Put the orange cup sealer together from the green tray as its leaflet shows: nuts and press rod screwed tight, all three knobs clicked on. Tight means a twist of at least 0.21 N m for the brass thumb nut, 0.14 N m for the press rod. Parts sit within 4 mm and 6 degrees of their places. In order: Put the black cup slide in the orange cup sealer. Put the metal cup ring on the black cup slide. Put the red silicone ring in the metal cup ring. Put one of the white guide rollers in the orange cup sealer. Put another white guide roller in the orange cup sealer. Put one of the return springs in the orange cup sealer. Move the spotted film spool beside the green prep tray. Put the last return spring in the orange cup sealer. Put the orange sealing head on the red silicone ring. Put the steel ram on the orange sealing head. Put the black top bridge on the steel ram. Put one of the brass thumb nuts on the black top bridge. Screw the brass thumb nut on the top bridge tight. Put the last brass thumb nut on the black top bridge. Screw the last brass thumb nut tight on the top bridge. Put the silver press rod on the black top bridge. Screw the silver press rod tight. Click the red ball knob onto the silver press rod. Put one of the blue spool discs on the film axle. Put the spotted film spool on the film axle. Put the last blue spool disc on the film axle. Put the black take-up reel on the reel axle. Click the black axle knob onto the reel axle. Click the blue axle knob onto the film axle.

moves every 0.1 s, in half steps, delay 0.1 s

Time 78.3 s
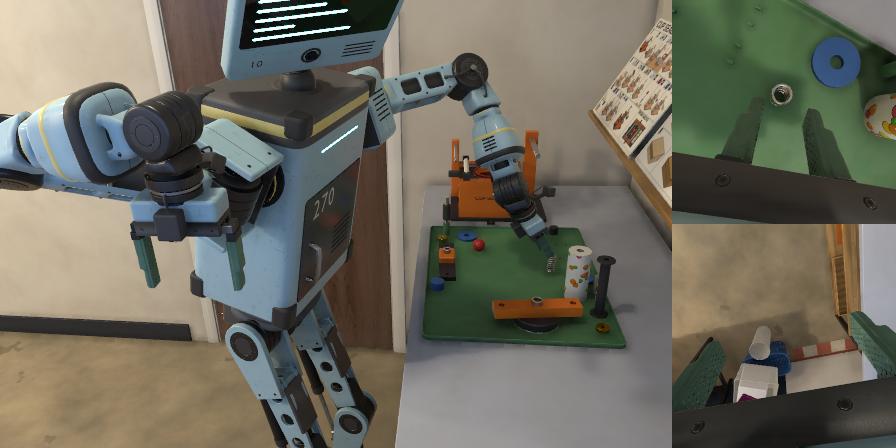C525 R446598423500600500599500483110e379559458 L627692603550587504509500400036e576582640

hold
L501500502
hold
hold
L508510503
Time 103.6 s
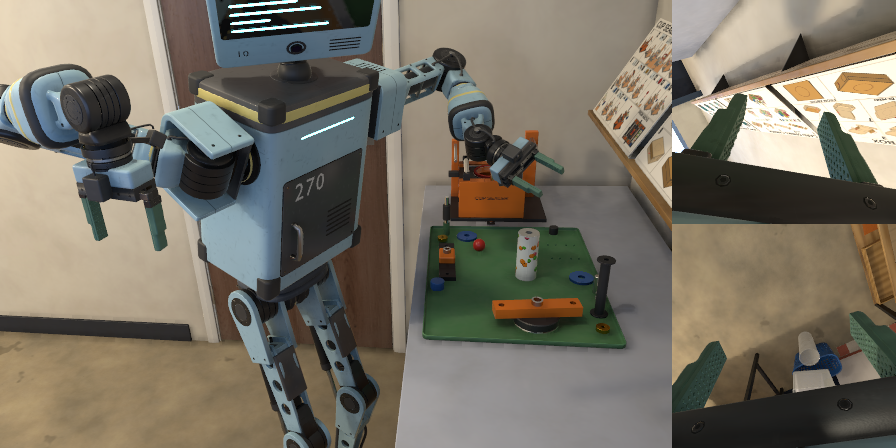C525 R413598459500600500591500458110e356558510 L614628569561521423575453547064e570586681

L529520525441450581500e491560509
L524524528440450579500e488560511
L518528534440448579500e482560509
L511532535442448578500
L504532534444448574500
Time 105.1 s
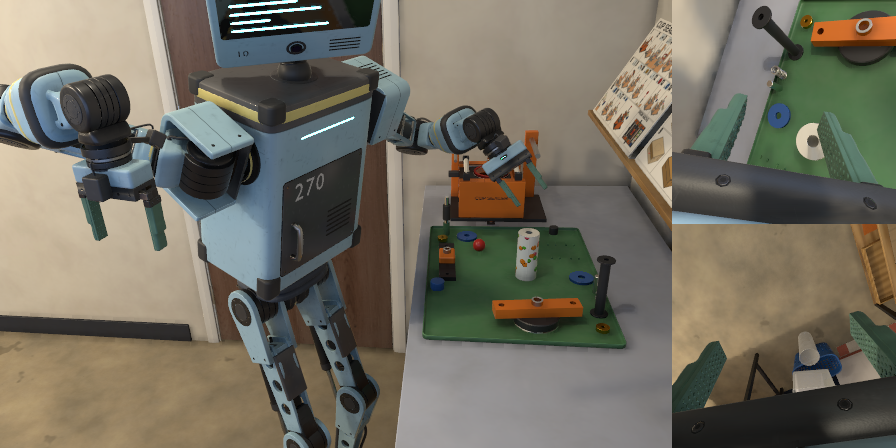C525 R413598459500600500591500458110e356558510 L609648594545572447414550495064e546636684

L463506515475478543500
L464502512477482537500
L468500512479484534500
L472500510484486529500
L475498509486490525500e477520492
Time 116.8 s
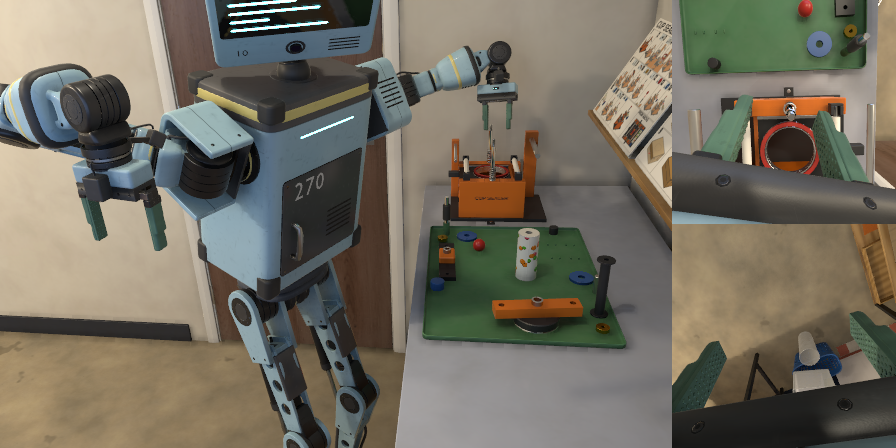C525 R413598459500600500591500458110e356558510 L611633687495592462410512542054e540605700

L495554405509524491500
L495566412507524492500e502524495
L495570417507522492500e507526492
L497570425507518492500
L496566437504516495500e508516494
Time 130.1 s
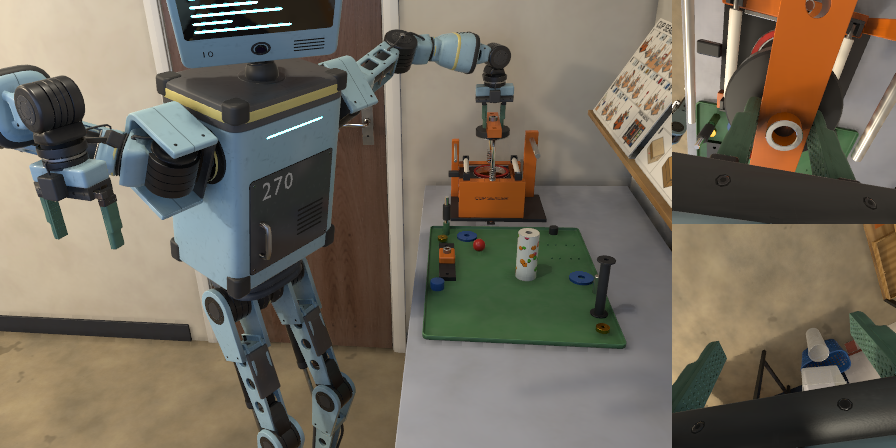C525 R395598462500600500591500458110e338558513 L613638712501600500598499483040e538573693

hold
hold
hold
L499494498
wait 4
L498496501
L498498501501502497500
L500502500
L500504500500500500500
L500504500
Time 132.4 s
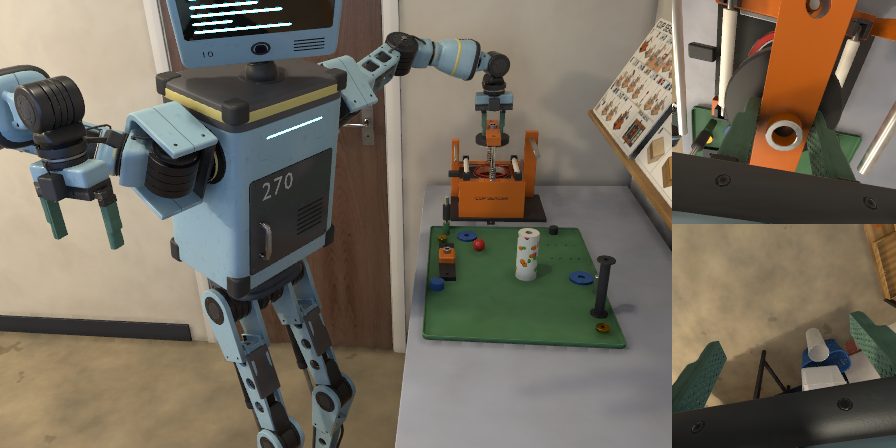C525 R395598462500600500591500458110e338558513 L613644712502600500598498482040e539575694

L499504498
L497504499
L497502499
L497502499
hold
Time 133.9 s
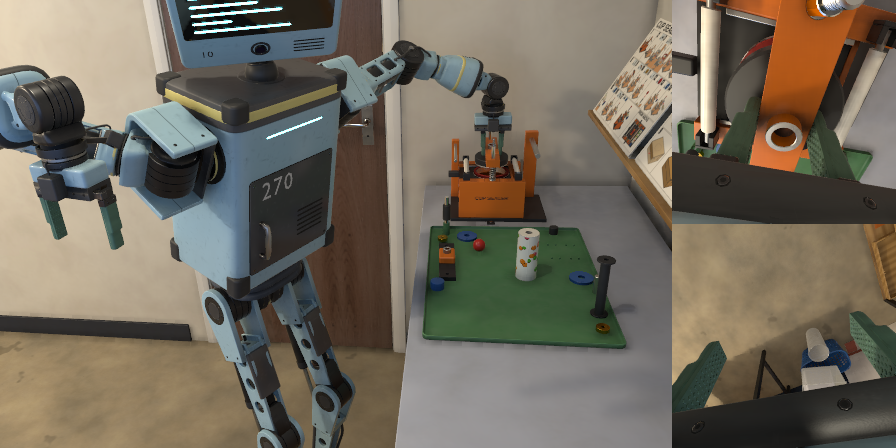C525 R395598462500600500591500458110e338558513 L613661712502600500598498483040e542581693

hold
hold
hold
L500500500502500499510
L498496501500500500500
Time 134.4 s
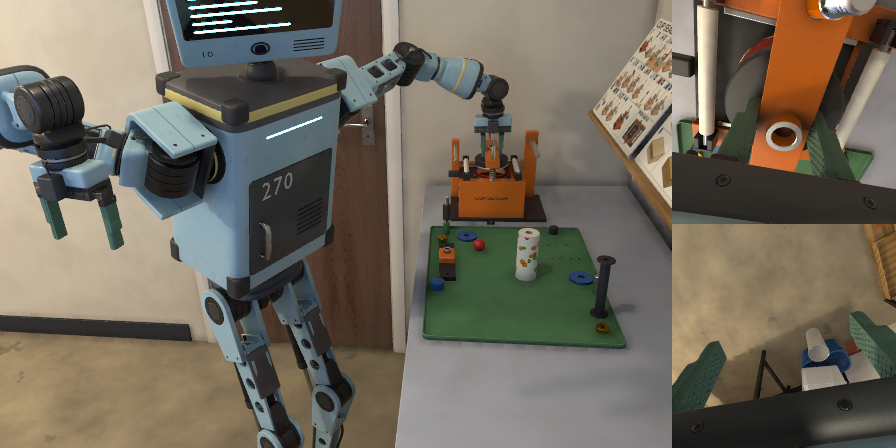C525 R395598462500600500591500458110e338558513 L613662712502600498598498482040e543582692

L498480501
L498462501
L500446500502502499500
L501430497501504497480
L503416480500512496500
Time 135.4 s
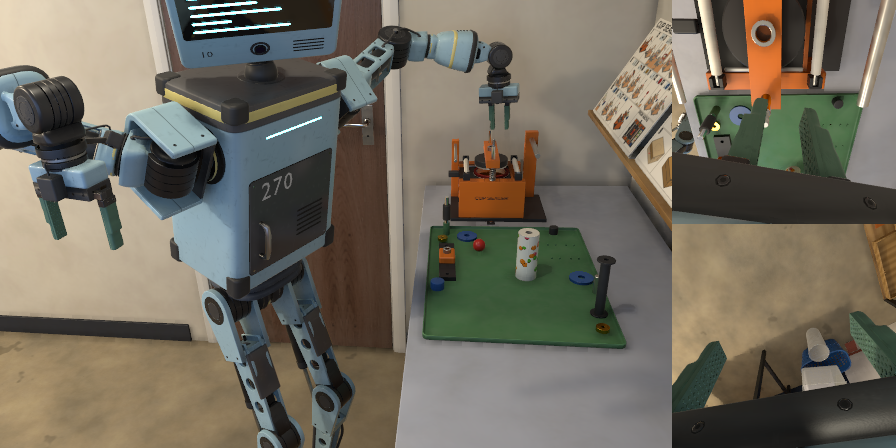C525 R395598462500600500591500458110e338558513 L616634695508600498591491460030e535570695

L519500390501530493500e515498490
L519506390502530490500
L520510392502530490500
L520512392503530492500
L520516392503530492500
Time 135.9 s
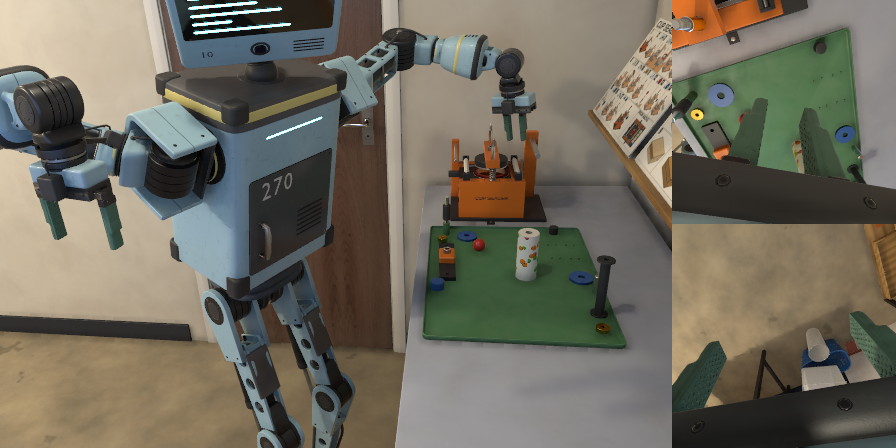C525 R395598462500600500591500458110e338558513 L621635662516599497573486434030e541573691

L520522392503530489500
L518526393503530489500
L519528395504530491500
L520532397506530490500
L520536397506530490500
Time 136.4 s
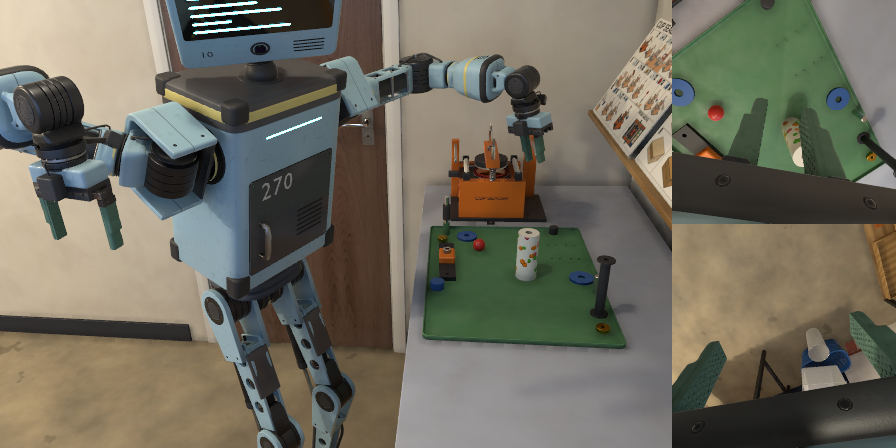C525 R395598462500600500591500458110e338558513 L626642636523597496553484417030e551588686

L518540398506530490500
L518542398506530490500
L518544400508530489500
L517548403508530489500
L517552403508528489500
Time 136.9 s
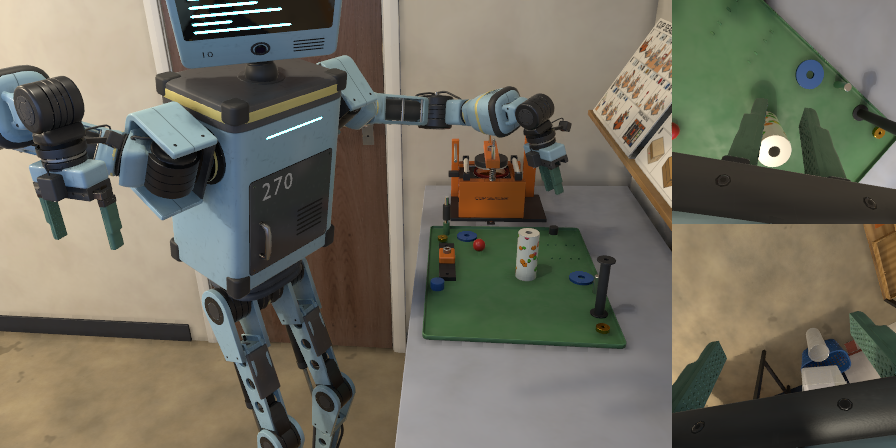C525 R395598462500600500591500458110e338558513 L631653608530595495526486404030e562612669

L518554405508528489500
L518558409510530488500
L521564415510530488500
L526574425511528490500
L532582440509526491500
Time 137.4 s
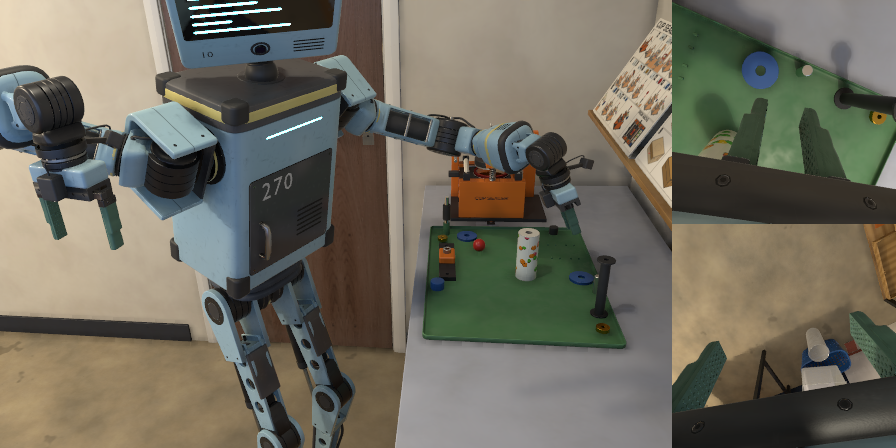C525 R395598462500600500591500458110e338558513 L636669583538592494497494400030e567624649

L535584459507522492500
L534578475505514493500
L526560489503508496500
L517538498
L510518502499500498500
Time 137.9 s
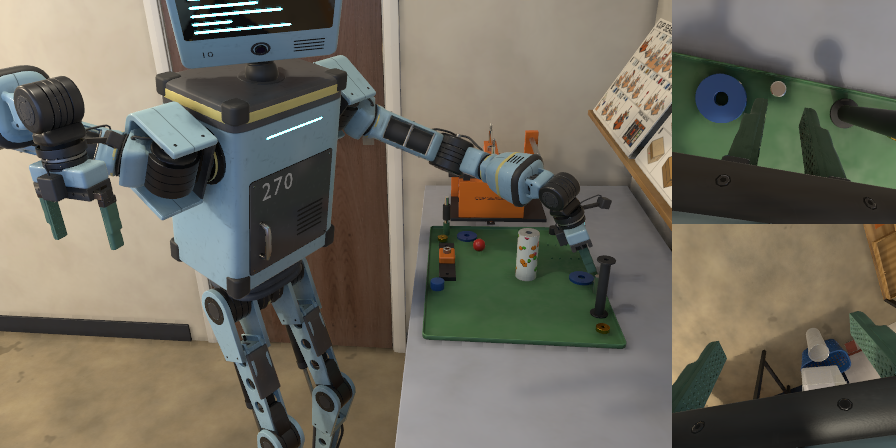C525 R395598462500600500591500458110e338558513 L644689574541591493482501402030e567631633

hold
hold
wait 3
L501502502
hold
hold
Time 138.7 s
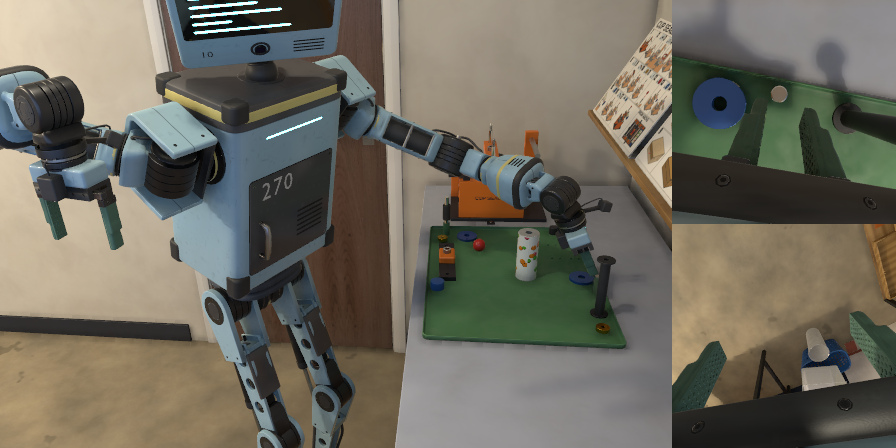C525 R395598462500600500591500458110e338558513 L645690575542591493483500402030e567632632

hold
L505512502
L512524505500498500500
L517534502
L519536501
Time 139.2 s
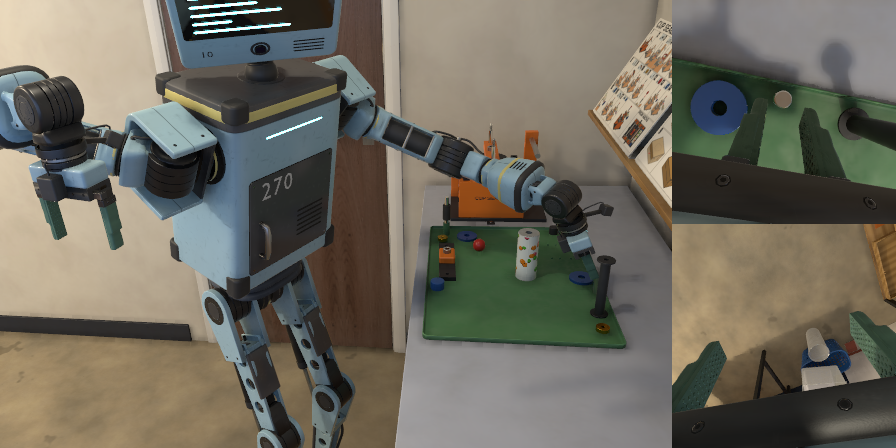C525 R395598462500600500591500458110e338558513 L647694575542591493483500401030e566632630

L513532500
L509520500
L506510499
hold
hold
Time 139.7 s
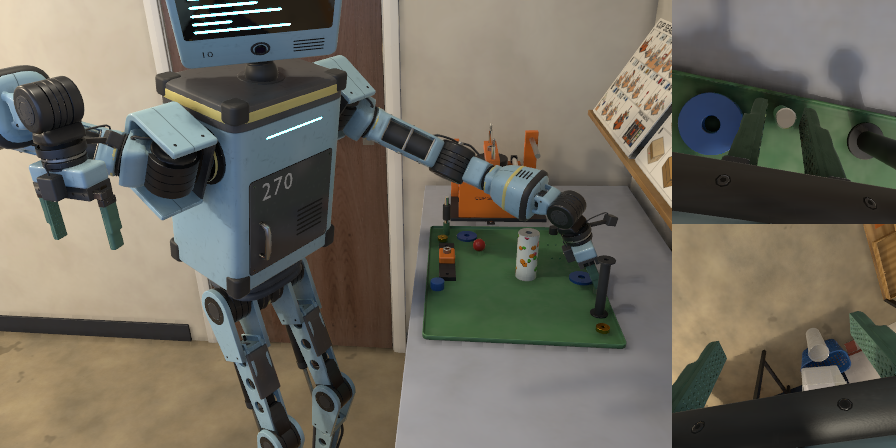C525 R395598462500600500591500458110e338558513 L650700575542591493483500401030e566633624

L499500498500500500477
hold
hold
hold
hold
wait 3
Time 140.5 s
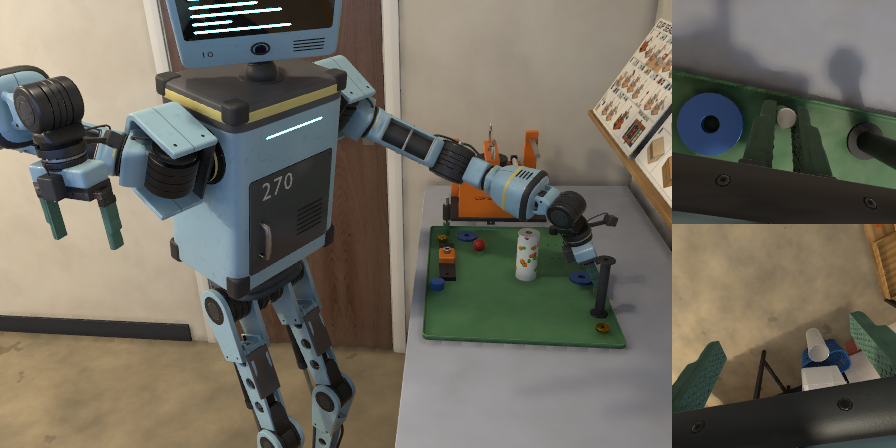C525 R395598462500600500591500458110e338558513 L650700575542591493483500401015e566633623

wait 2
L500482500
L499462503
L496436518500496500500
L492420536501492502500
L484422560499488503500
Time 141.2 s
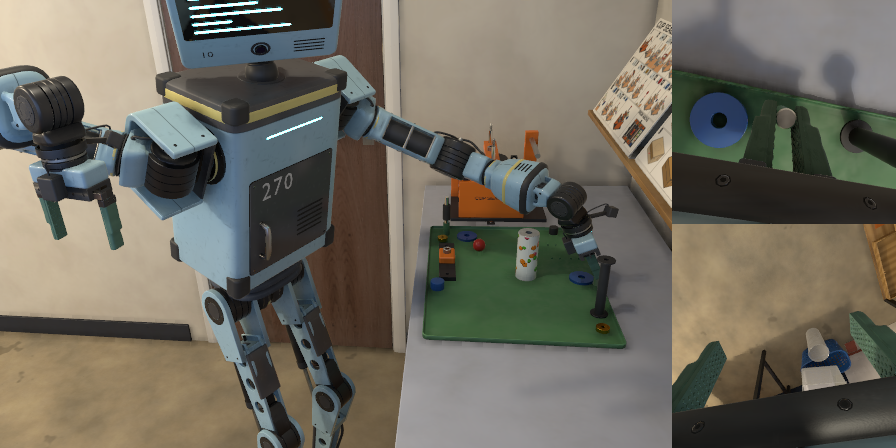C525 R395598462500600500591500458110e338558513 L649692576542590494485500401015e567631629

L477434580499486503500
L475444594499484503500
L476448596499484503500
L474450597502484504500
L474452597502484504500
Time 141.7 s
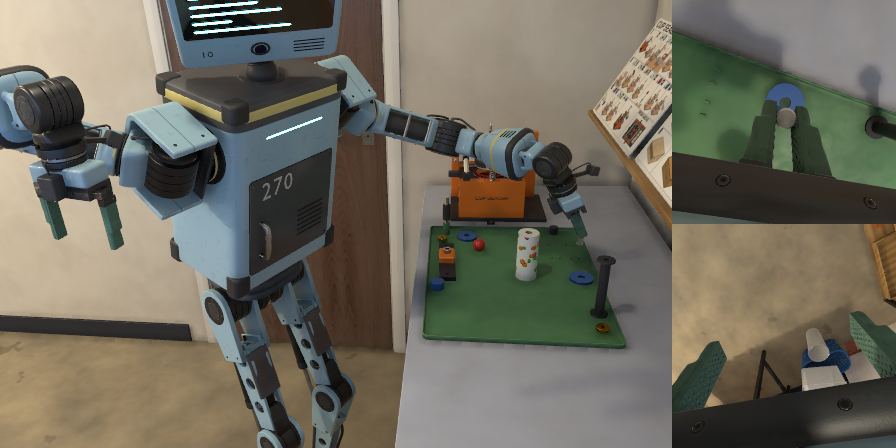C525 R395598462500600500591500458110e338558513 L644674598542591498497499400015e566624652

L473452600499482503500
L474454602499482503500
L474454602501484502500
L473454600501484502500
L473456600500482500500
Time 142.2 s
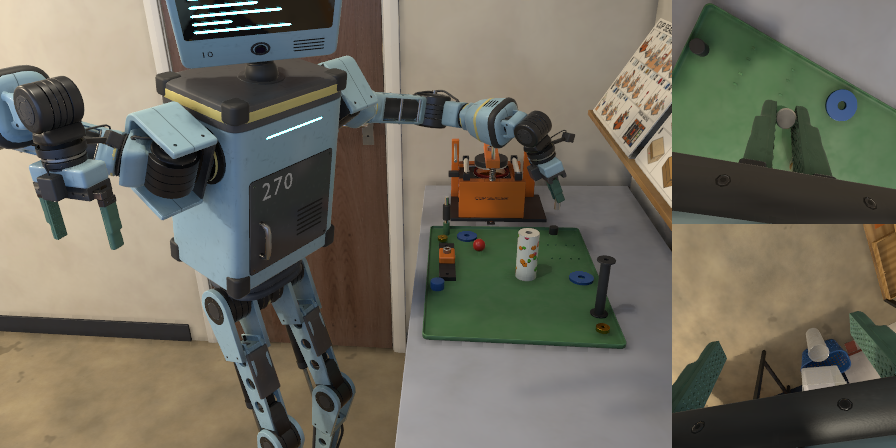C525 R395598462500600500591500458110e338558513 L637661625540592505513500401015e559609674

L472458601500482500500
L472460601501484502500
L473460603501484502500e451398535
L474462602500484500500
L474462602500484500500
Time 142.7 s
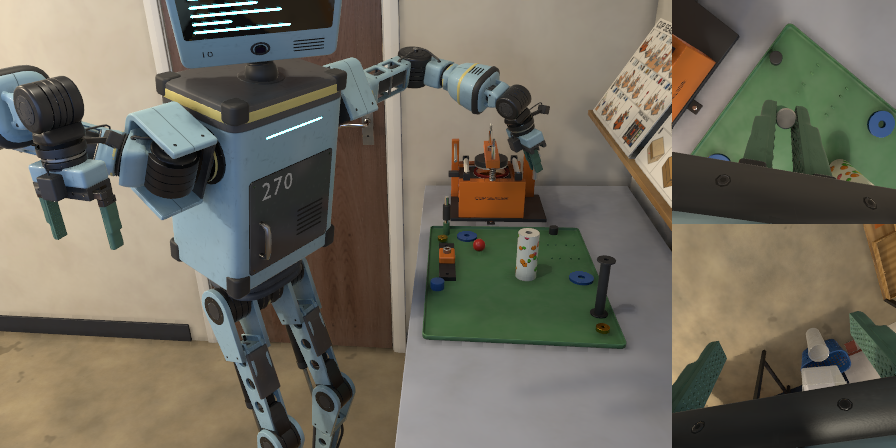C525 R395598462500600500591500458110e338558513 L630650652539592512528500404015e547581689

L473464603500484500500
L473464603500482500500
L471468603502482499500
L472470605502484499500
L473470604501484497500
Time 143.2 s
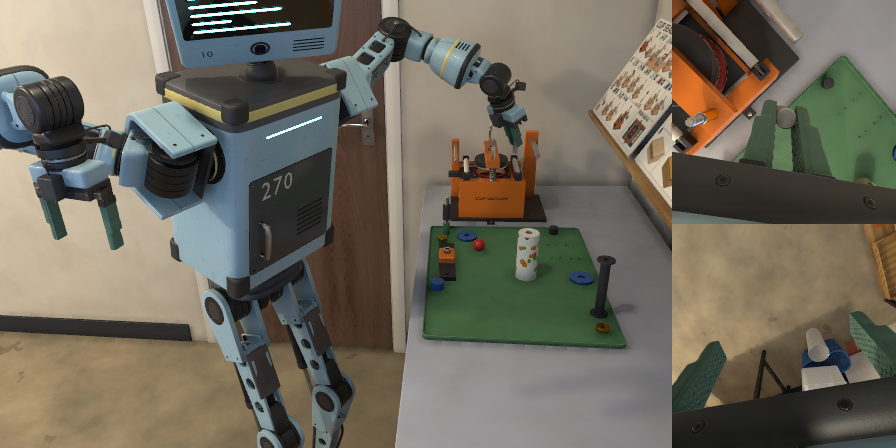C525 R395598462500600500591500458110e338558513 L622640680537591518543500410015e533563693

L473472603501484497500
L473482595502486499500
L478498586502488499500
L485526562500490500500
L492548536500494500500
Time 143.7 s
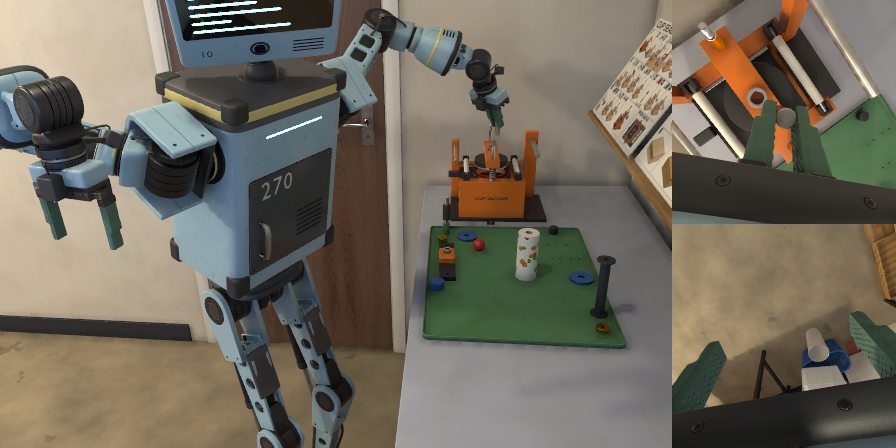C525 R395598462500600500591500458110e338558513 L615635707536590523555500417015e524558696

L497550515
L500536504
L500518500
hold
L499500498
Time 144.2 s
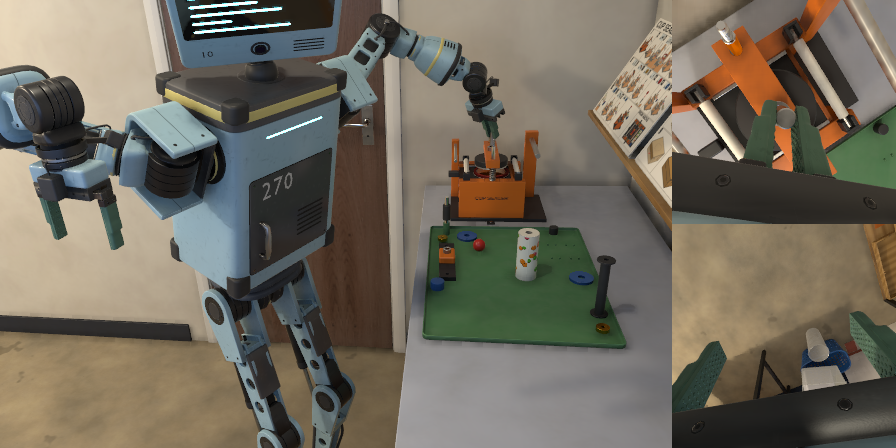C525 R395598462500600500591500458110e338558513 L614645712535590524557500418015e526562697

L499500498499500498500
hold
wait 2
L500500500
L499502503
L499506503
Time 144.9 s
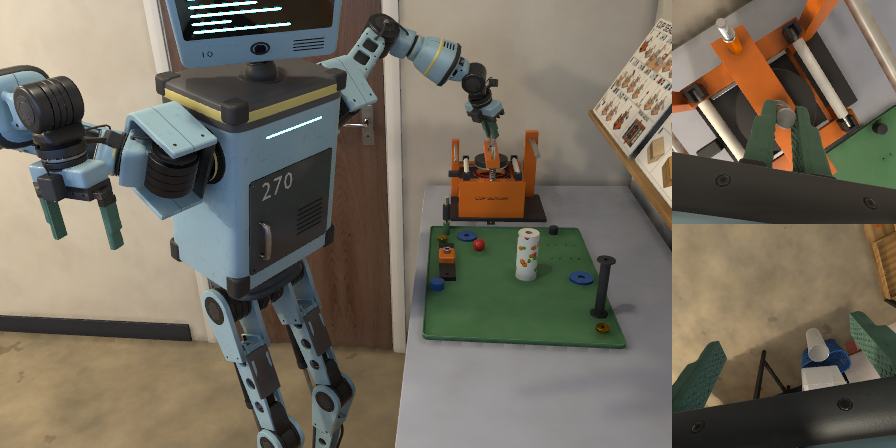C525 R395598462500600500591500458110e338558513 L614645712536590524557499418015e525562697

L500508500
L500510500
L498510501
L500510500
L500508500
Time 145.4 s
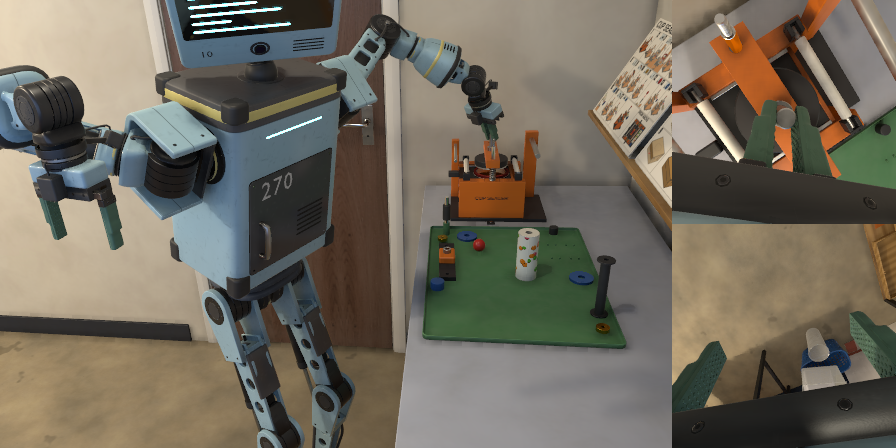C525 R395598462500600500591500458110e338558513 L614648712536590524557499418015e526563697

L500508500
L500508500
hold
L500502500
hold
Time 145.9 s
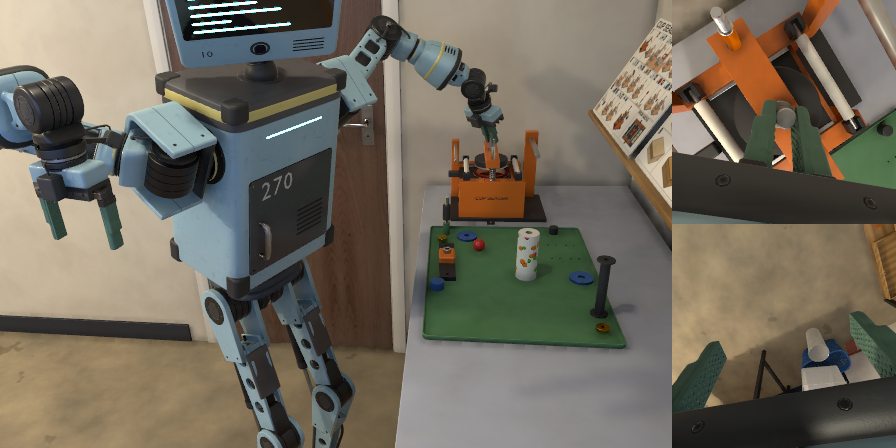C525 R395598462500600500591500458110e338558513 L614649712536590524557499418015e527563697

hold
L500502500500500500511
hold
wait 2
L497492499
L493480495
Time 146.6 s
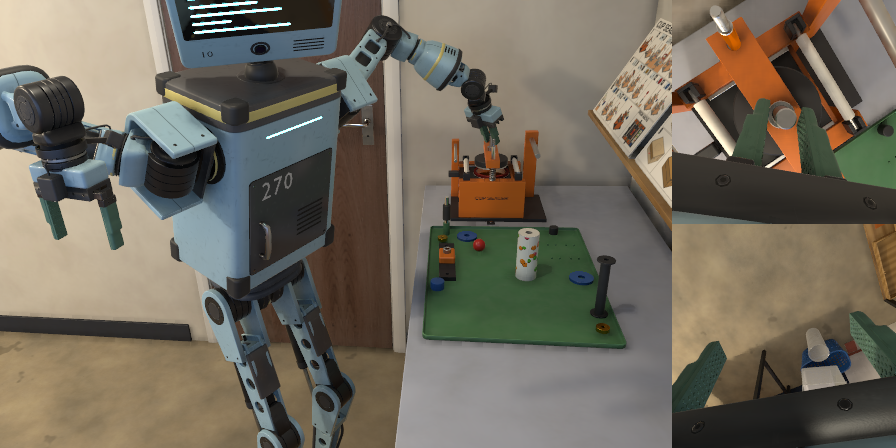C525 R395598462500600500591500458110e338558513 L614650712536590524557499418026e527563697

L485462490500500500532
L479448486
L473444474498498501500
L465448460494492501500
L460466444490488503500
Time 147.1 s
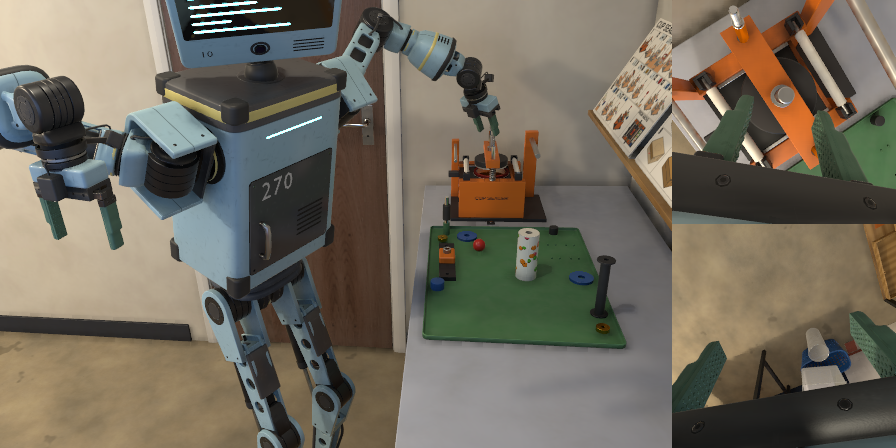C525 R395598462500600500591500458110e338558513 L608638707535590524558498419058e518554696

L459492427488484504500
L457514414488482507500
L455524411488480507500
L454526409488480507500
L454530409488480507500
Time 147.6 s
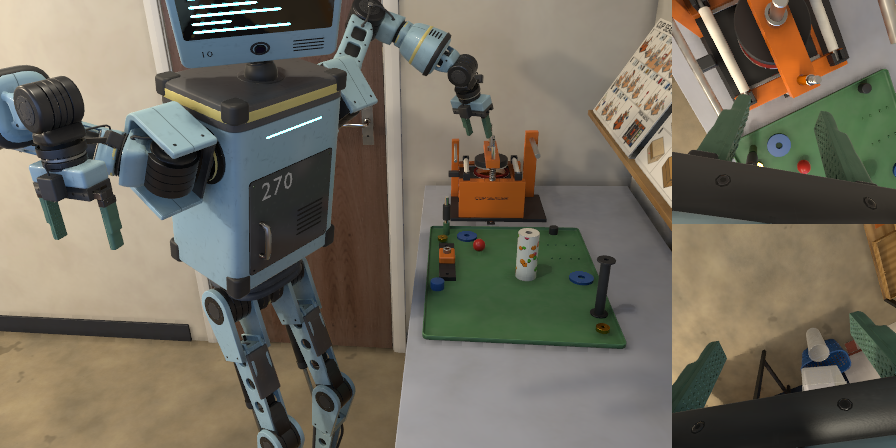C525 R395598462500600500591500458110e338558513 L598638688529594519570493429058e516549694

L454534409488480507500
L457536410488478507500
L458538411489478508500
L456542412489480508500
L456544412489480508500
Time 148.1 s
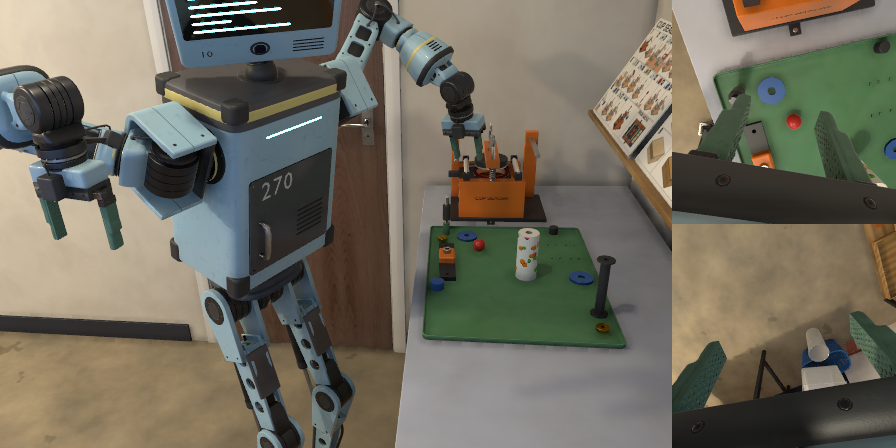C525 R395598462500600500591500458110e338558513 L585647664520597514583491445058e522549692

L457546414490478507500
L458550416490478507500
L459552418490478507500
L460556419490478507500
L462560423491478509500
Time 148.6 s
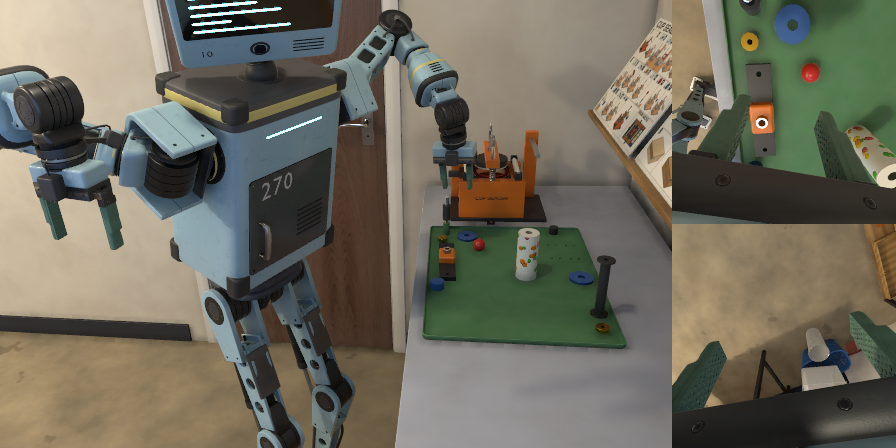C525 R395598462500600500591500458110e338558513 L573660640511599507593493463058e536561691

L466570432491478509500
L474582446493478508500
L481588465495482507500
L490584481496488505500
L494568492497494504500
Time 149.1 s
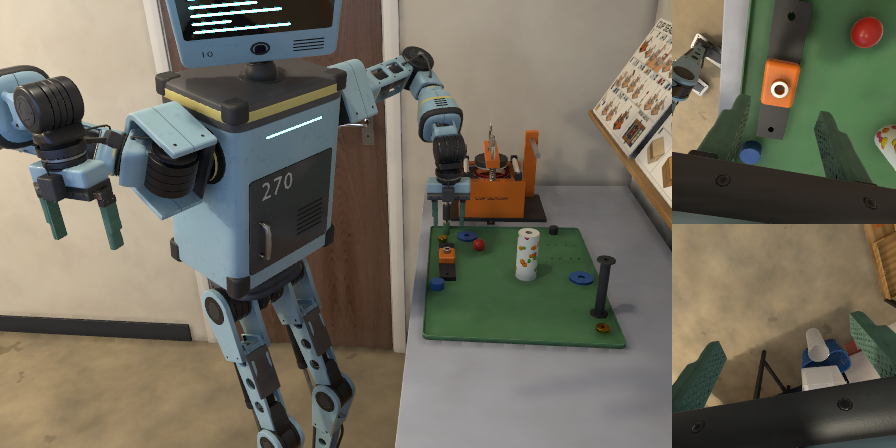C525 R395598462500600500591500458110e338558513 L565681624502600502598499483058e549587688

L497548499
L500526500
L500510500
hold
hold
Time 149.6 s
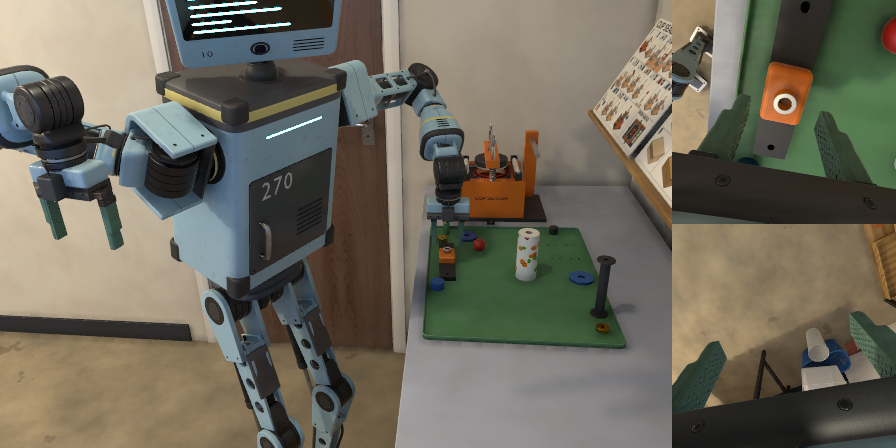C525 R395598462500600500591500458110e338558513 L565692623500600500599500485058e551596686

L501514502
L501530502499500498500
L500542500
L500546500
L498540501
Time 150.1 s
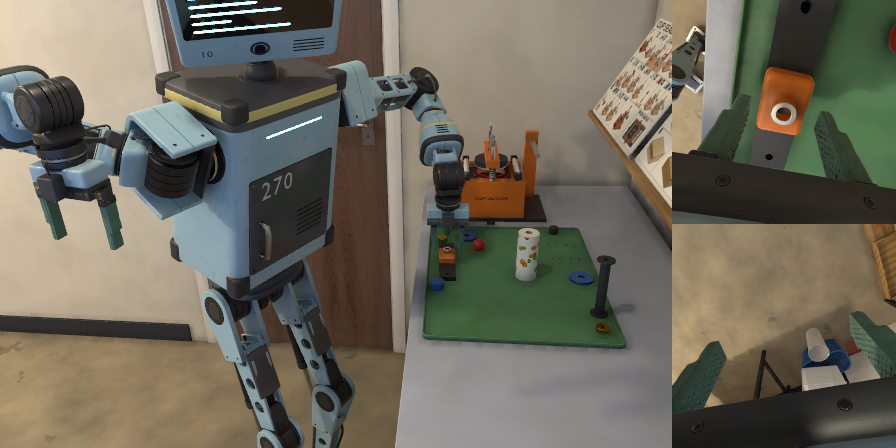C525 R395598462500600500591500458110e338558513 L565699623501600500599499485058e551602685

L500526500
L502512499
L500504500
hold
L500500500500500500474
